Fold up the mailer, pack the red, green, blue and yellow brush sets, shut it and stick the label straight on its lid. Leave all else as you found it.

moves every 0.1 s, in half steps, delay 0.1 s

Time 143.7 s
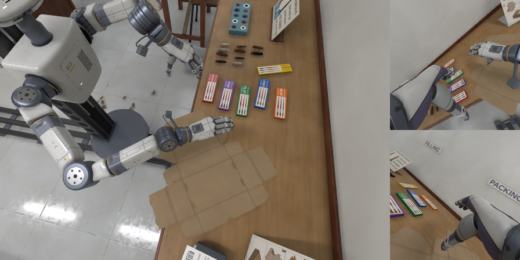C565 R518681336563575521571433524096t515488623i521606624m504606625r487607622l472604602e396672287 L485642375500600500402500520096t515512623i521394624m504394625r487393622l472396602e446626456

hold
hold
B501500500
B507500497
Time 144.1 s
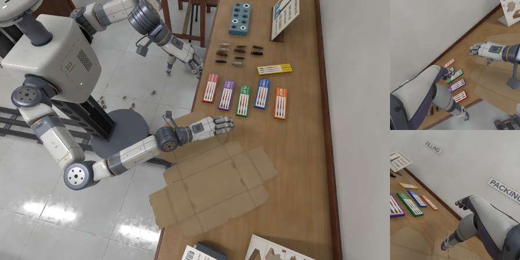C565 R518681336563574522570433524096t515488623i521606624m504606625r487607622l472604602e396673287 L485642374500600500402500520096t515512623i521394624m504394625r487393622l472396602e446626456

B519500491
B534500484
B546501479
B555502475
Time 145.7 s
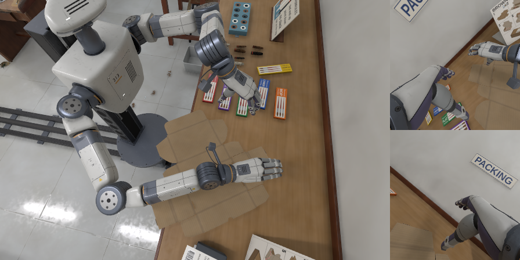C565 R557681295566574510573433511096t515488623i521606624m504606625r487607622l472604602e428673268 L530642338500600500407500537096t515512623i521394624m504394625r487393622l472396602e507626425

hold
hold
hold
hold
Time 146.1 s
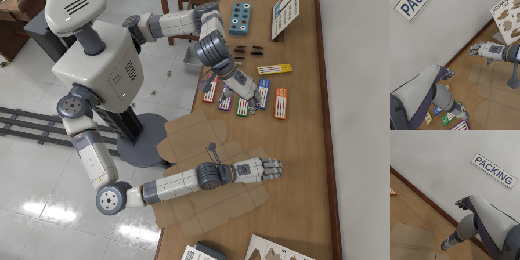C565 R557681295566574510574433511096t515488623i521606624m504606625r487607622l472604602e428673268 L531642338500600500407500537096t515512623i521394624m504394625r487393622l472396602e507626425

Re501520507
Re504542517
Re507558526
Re509560532
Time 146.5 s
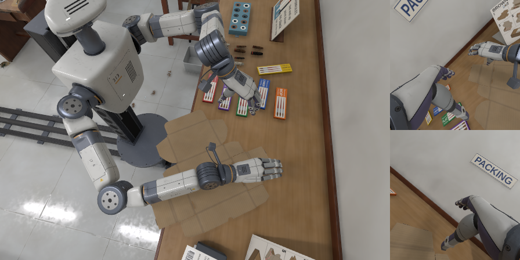C565 R557681295566574510574433511096t515488623i521606624m504606625r487607622l472604602e429677269 L531642338500600500407500537096t515512623i521394624m504394625r487393622l472396602e507626425

R500500500e512560535
Re514558541
Re515558545
Re519554550
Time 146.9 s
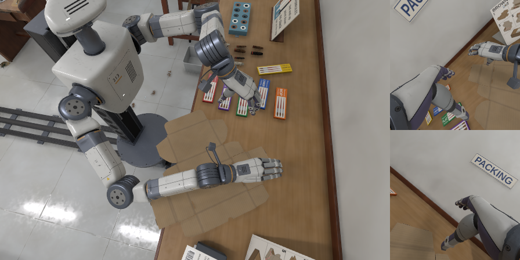C565 R557681295566574510574433511096t515488623i521606624m504606625r487607622l472604602e431688276 L531642338500600500407500537096t515512623i521394624m504394625r487393622l472396602e508626425

Re520552554
Re524548559
Re526546564
Re523534554
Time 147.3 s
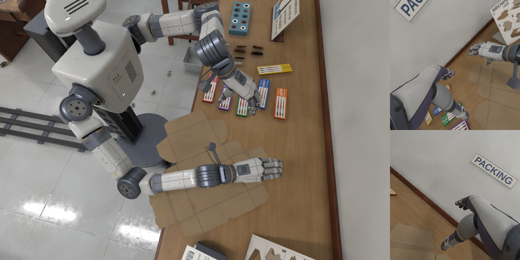C565 R557681295566574510574433511096t515488623i521606624m504606625r487607622l472604602e435698286 L531642338500600500407500537096t515512623i521394624m504394625r487393622l472396602e508626425

hold
hold
hold
hold
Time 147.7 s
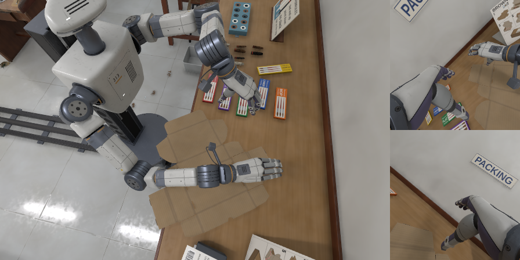C565 R557681295566574510574433511096t515488623i521606624m504606625r487607622l472604602e437702293 L531642338500600500407500537096t515512623i521394624m504394625r487393622l472396602e507626425

hold
R506506498t500501500r500498500l500498501 L476520502497510497500t500499500i500501500r500502500l500501501
R512514495t500507502i500497501m500498500r500495500l500497502 L452540502493520495500t500493502i500504501m500502500r500505500l500503502
R516518494t500504501i500496501m500495500 L434554504492528494500t500496501m500505500
R517516496t500511502i500496501m500498500r500496500l500497501 L436552505492528497500t500489503i500506502m500503501r500505500l500503502
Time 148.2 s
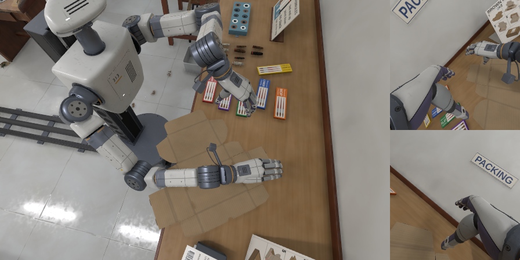C565 R558682295566574510574433511096t515490624i521605624m504606625r488604622l472603603e438702293 L527646338502600498409502542096t515510624i521396625m504394625r488396622l472397603e509628428

R516516494t500521502i500491502m500495500r500497500l500497501 L434552504492528497500t500498500i500503500m500504500
R516518494t500503500i500495500m500495500r500495500l500499501 L434552504493528495500t500495501i500504501m500501500r500504500l500503502
R518518493m500495500l500498502 L434552504492528494500t500485502i500508501m500504500
R516518494t500494498i500499499m500495500r500495500l500496502 L436552505492528494500t500500499i500503500m500504500r500504500l501504502e508534528
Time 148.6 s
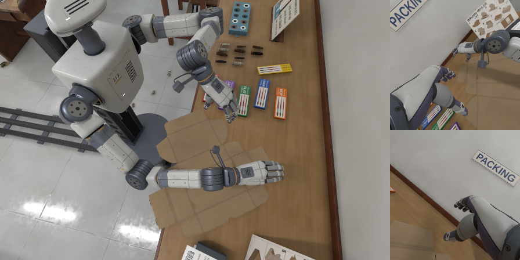C565 R561685293566574510574433511077t515506626i521596626m504600625r488599622l472599605e439701293 L514656339504600492419508558089t515504625i521402626m504399625r488401622l472400605e512637434

R516518494t500498499m500499500l500497501 L436552505490528495500i500501499m500504500l500502501e505532524
R516518494t500508501i500496501m500498500r500495500l500496502 L436554505493528495500t500508498i500499499m500504500r500504500l500503501
R516518494t500503500i500496500m500495500 L434554504493528495500t500500499i500502499m500505500r500503500l500502501
R516518494t500503500r500495500l500498501 L437552504493528495500t500496500i500503500r500505500l500503501
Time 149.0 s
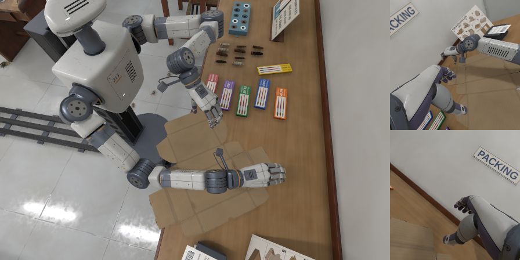C565 R564689292566574510574433511079t515501625i521594626m504596625r488593622l473593608e441700294 L502666340507599486432515571083t515502625i521405626m504404626r488405622l472405607e513643439

R516516494t500501499i500498499m500495500 L434554504492528497500i500504500m500505500
R516516494t500502500i500497500m500495500r500495500l500496501 L434554504490528495500t500496500i500505500m500505500r500504500l500504501
R516518494t500503500i500495500m500495500r500497500 L437552504490528495500m500505500r500503500
R516518494t500505500i500497500m500499500r500496500l500496500 L437552504492528494500t500497500i500504500m500505500r500504500l500504501
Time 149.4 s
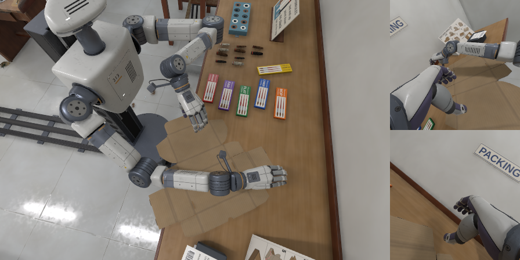C565 R567692291566575510574433511070t515505625i521590625m504590625r488588622l473590609e443699295 L489676340507598479446521582073t515498625i521410626m504410626r488410622l472409608e514652442

R518516493t500517499i500492500m500497500r500497500 L437552504493528495500t500497500i500503500
R516516494t500503500i500495500m500495500r500495500l500496500 L434554504493528495500t500497500i500505500m500505500r500504500l500504500e498538507
R516518494t500502500i500495500 L434554504492528494500t500497500m500503500r500503500l500503500
R516518494t499500500i500496500m500495500r500495500l500495500 L434554504492528494500t500496500i500505500m500505500r500505500l500504500
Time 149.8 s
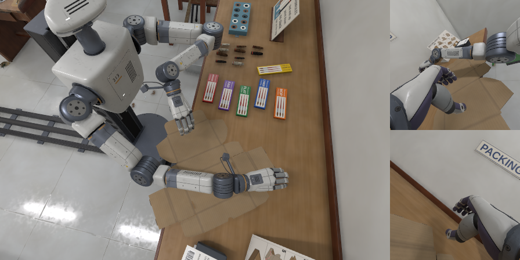C565 R571695290566574510574433511052t515516624i521582625m504585625r488583622l473585609e445698296 L477686340506596473463527589064t515494625i521415625m504415626r488415622l472414609e513660443

R516516491t500502500m500495500 L437552504490528495500i500503500m500503500
R515516493t500505500i500497500m500498500r500495500l500495500 L437552504492528497500t500496500i500504500m500504500r500505500l500504500
R516518494t501516497i500491499m500496499 L437552504492528494500t500496500
R515518495t500504500i500497500m500498500 L440550504493526495500t500496500
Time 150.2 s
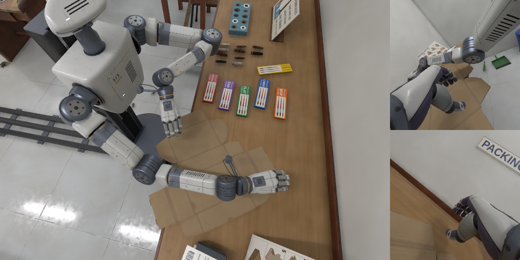C565 R574699289566574510574433511048t515516625i521578626m504579625r488578622l473580609e447696298 L465696341504594466482534592055t515490625i521420625m504420626r488420622l472418609e512669444

R510510497t501513497i500491498m500494499 L460534503495518497500t500496500
Rt500494501i500502500m500498500 Li500502500m500502500
L497502500t500492499i500505499m500503499
Lt500498500i501500500m500500499
